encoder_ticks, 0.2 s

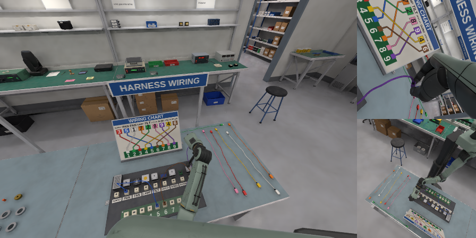R joints 107 13 103 29 -63 -62, -9 -627 946, -21 -49 -85, 60 -75 29, 3, tips 18 39 148, 23 68 150, 8 54 76, -13 52 67. Torso joints 673. Base. Head -85 42. Camera 38 -84 1661, 7 -74 -67, -100 -9 0
3264,2194,3221,2378,1330,1345,3,18,39,148,23,68,150,8,54,76,-13,52,67,673,0,0,2048,1084,2525

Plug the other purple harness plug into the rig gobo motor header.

3240,2171,3281,2283,1288,1561,0,21,55,144,25,52,144,8,53,76,-13,52,67,673,0,0,2048,1085,2525
